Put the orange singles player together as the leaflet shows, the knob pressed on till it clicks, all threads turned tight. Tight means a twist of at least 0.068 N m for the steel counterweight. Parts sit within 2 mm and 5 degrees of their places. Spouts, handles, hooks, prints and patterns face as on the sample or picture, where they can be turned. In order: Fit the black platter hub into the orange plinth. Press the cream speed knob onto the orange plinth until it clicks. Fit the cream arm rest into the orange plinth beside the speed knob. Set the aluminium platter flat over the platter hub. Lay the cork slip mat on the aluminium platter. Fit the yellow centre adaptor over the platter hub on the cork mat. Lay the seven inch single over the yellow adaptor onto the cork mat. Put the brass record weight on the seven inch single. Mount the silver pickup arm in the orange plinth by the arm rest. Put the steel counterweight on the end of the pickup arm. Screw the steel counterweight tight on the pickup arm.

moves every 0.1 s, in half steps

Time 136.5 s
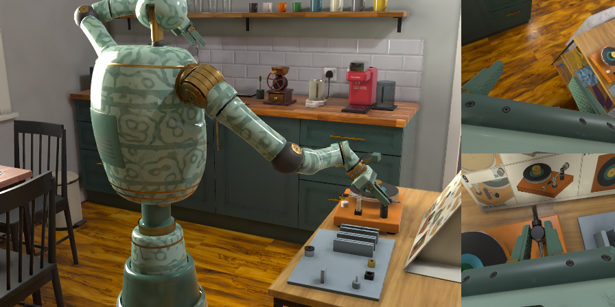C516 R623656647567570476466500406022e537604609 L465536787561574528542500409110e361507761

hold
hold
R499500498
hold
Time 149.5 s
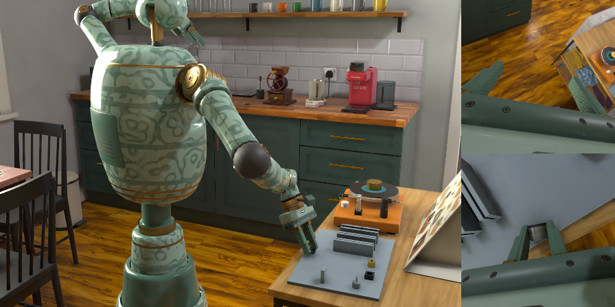C516 R554673598535588468432501427028e510590557 L465536787561574528542500409110e361507761

R521462524506494498500e509490498
R538452541510492494500e515490503
R553448552513490491500
R568450558515488490500
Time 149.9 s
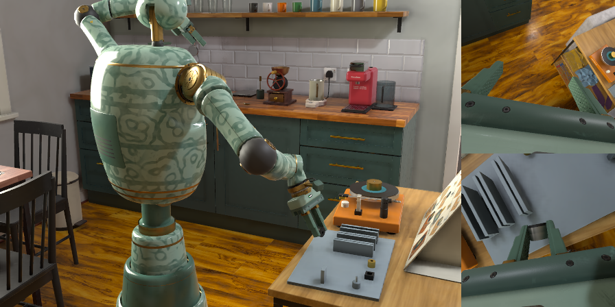C516 R564662608541588477437510423028e513588558 L465536787561574528542500409110e361507761

R579454562518488490500
R586458561517488489500
R588462557515488490500
R590464557515488490500
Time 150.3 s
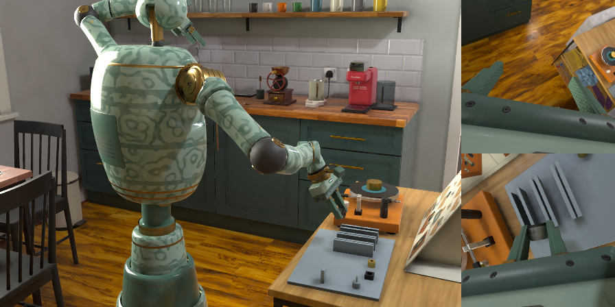C516 R583654621549587492445523420028e520589563 L465536787561574528542500409110e361507761

R592464556517488489500
R591464554517488489500e524522537
R588464554518486490500e525522542
R589464558518486490500
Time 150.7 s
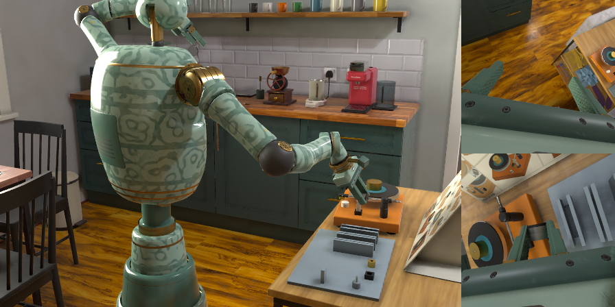C516 R603646633555583508455537419028e526593572 L465536787561574528542500409110e361507761

R589466558517488489500
R587472560518488487500
R585480559518488487500
R577492553515488490500
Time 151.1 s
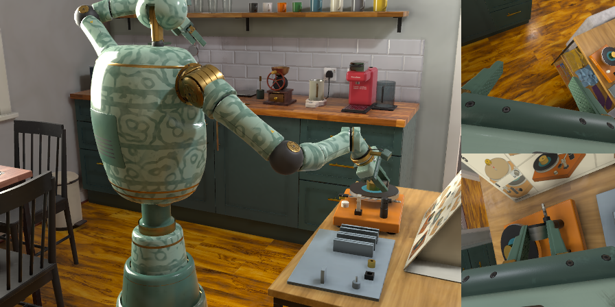C516 R622641647560577523466551421028e534597585 L465536787561574528542500409110e361507761

R564500545513490491500
R544506531509494492500
R526508518505496496500
R511506507503498497500
